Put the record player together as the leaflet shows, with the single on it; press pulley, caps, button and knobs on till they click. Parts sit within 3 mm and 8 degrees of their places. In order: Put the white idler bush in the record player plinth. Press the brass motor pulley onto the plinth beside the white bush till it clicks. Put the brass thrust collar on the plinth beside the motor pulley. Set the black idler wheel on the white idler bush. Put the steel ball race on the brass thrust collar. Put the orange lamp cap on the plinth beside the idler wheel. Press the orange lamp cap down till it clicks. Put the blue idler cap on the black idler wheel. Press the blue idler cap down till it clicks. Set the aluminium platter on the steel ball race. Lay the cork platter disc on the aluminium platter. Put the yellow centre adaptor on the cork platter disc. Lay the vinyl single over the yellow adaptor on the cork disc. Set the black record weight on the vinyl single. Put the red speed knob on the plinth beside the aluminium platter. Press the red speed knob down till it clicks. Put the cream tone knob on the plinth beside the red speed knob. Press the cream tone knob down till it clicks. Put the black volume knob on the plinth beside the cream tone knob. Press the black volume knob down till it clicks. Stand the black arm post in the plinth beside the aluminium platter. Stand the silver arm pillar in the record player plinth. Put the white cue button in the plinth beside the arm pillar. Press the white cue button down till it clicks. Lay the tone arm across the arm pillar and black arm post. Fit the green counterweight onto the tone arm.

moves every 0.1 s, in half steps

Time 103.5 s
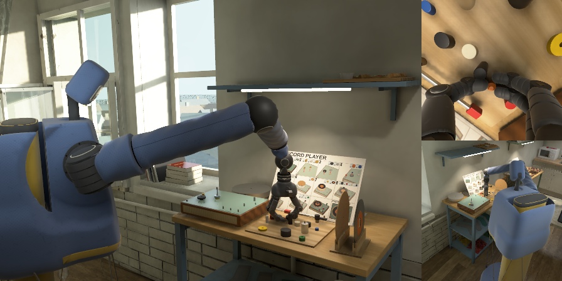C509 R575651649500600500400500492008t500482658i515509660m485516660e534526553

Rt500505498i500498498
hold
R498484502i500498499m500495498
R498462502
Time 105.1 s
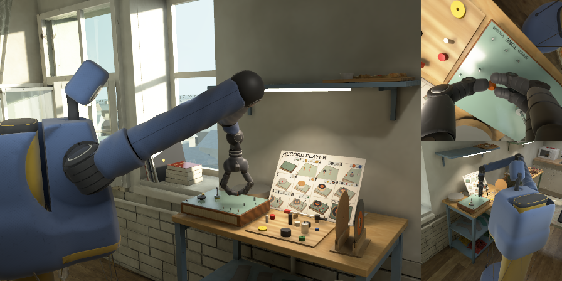C509 R525627668501600500400501504005t500484658i515507658m485516660e526506564

R383498546500508502500e495502552
R383498544500508502500e492502556
R383498546500508502500e490504561
R383498546500508502500e487506565
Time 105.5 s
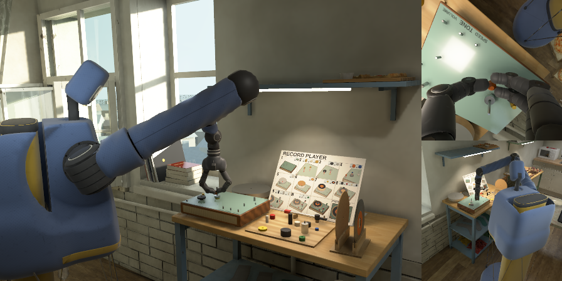C509 R497627678500600499401501511005t500484658i515507658m485516660e523505577

R383498546500508500500e487506567
R383500544502506500500e483506573
R387504543502506502500e478508574
R393512539500508502500
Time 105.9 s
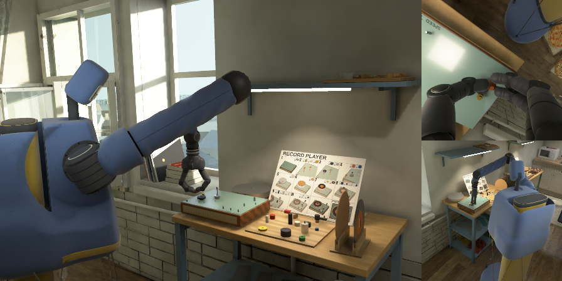C509 R476628686501600500401501515005t500484658i515507658m485516660e519505593

R416522534500506502500
R448532521
R475530510
R490516501
